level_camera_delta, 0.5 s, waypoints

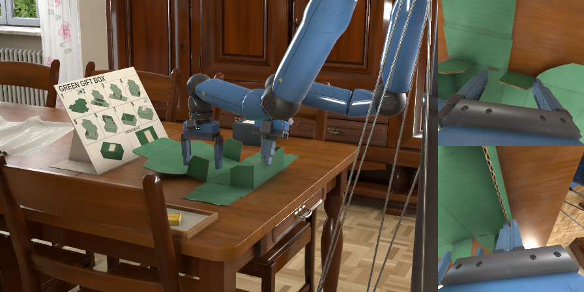R 137 574 1947, -16 94 -30, 89 0 -46, 2. L -48 575 1939, 3 100 -1, -89 3 46, 94. Base. Camera 636, 0 26 97, 100 0 0

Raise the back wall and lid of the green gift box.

R500511500500500500498 L542478480499500498499 B500500500
